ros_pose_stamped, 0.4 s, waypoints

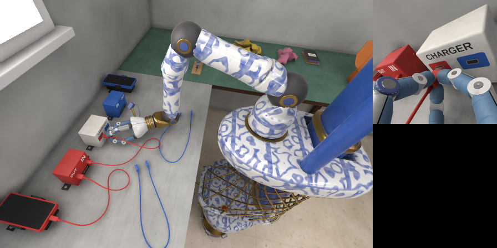R 649 126 851, 86 50 -12, 13 -43 -89, 6, tips 0 -9 145, 10 6 147, -9 8 147. Base. Camera 297 497 1447, 9 -64 -76, -98 -19 5
pose: {position: {x: 0.6488, y: 0.1256, z: 0.8513}, orientation: {x: -0.717, y: 0.218, z: -0.451, w: 0.486}}
gripper: {position: 0.0061}
thumb: {thumb_x: 0.0000, thumb_y: -0.0092, thumb_z: 0.1451}
index: {index_x: 0.0100, index_y: 0.0061, index_z: 0.1473}
middle: {middle_x: -0.0092, middle_y: 0.0081, middle_z: 0.1465}
base: {forward: 0.0000, left: 0.0000, turn_left: 0.000}

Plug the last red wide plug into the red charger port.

pose: {position: {x: 0.6520, y: 0.1284, z: 0.8498}, orientation: {x: -0.717, y: 0.218, z: -0.451, w: 0.486}}
gripper: {position: 0.0000}
thumb: {thumb_x: 0.0000, thumb_y: -0.0014, thumb_z: 0.1408}
index: {index_x: 0.0090, index_y: 0.0057, index_z: 0.1470}
middle: {middle_x: -0.0021, middle_y: 0.0009, middle_z: 0.1422}
base: {forward: -0.0001, left: 0.0000, turn_left: 0.000}
